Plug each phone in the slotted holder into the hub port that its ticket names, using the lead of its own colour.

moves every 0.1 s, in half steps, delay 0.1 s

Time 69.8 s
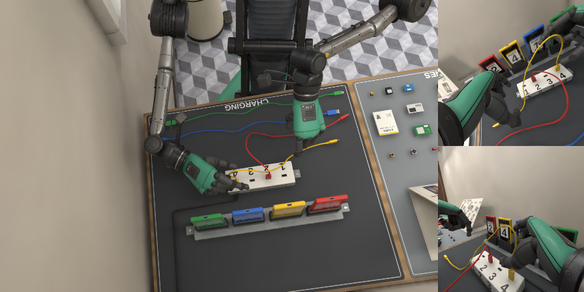C569 R490723308582557500535450421044t515507624i515589626m507544574r490540566l478539559e451685404 L527722331485599496482502598040t516489616i515412624m506457575r490460566l479461560e598688408

R539484535505488512500t500511500i500488500e472504523 L571524574504504480500t500489496i501509489
R539484535505486514500t500509500i500488500e480504518 L569528572504502482500t501490499i502510497
R539486535505486514500t500508500i500488500e487504513 L567538570504502482500t500497500i501510500
R539484533505488512500t500500499i500497500e491504511 L565544570504502482500i500505500
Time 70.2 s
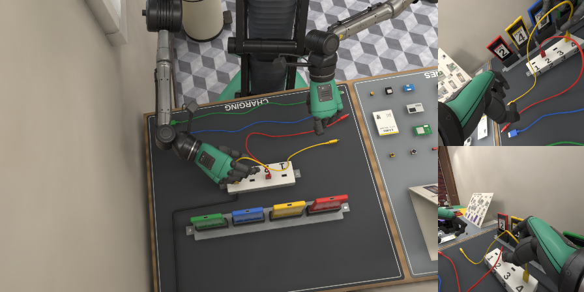C569 R499720316575565510547458423021t515522624i515572626m507544574r490540566l478539559e446687410 L544728348500600498485502599018t517475606i517428608m506457575r490460566l479461560e611684418

R537484531505488512500t500506499i500493499m500500498r500500498l501500499 L562548567505504484500i500503500
R535488531505488512500t500502500i500498500m499500500r501500500l501500500 L558548563505504484500
R532488525503490512500r501500500 L551542554505502486500t500499500i500501500
R526490522503492510500t500499500i500499500m500500501r500500501 L540534543503500488500t501497499i501504498m500500499r500500499l500500499
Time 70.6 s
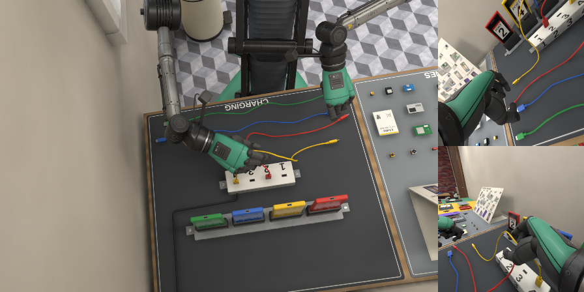C569 R507717323568571518557464426014t515526624i515566625m506544573r490540566l479539559e444687412 L557737361512599501487501599018t517477607i517432608m506457575r490460566l479461560e622677426

R517492514503494506500t500504499i500493498m500500499r499500499l500500499 L529524529501500492500t500498500i500500499m500499500r500501500l500501500
R509494509t500501500i499500500m500500501r499500500l500499500 L518514518t500498499i500502499r500500499
R504498504500498502500m500500501 L509508509502502498500t500499500i499498501r500500501l500500501
Rm500500501l500500501 L502502502i500499501
